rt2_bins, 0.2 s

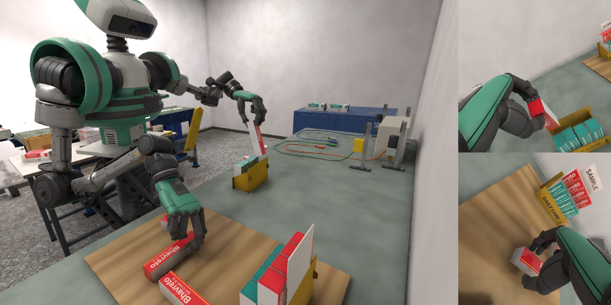R 373 -336 37, -10 -24 -97, 93 -38 0, 45, tips 15 17 124, 24 77 126, 6 77 125, -10 40 66, -22 39 60. L 459 66 212, 23 -32 -92, -88 34 -34, 23, tips 14 -28 124, 23 -66 125, 6 -66 125, -10 -43 56, -22 -42 51. Base. Camera 590 -684 376, -27 90 -33, 96 27 -5

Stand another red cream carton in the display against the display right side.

0 127 127 124 128 128 128 190 127 133 128 128 124 128 128 123 128 128 128 128 128 128 128 127 128 122 127 127 128 233 128 128 128 128 128 128 128 128 128 128 128 128 128 128 128 128 128 128
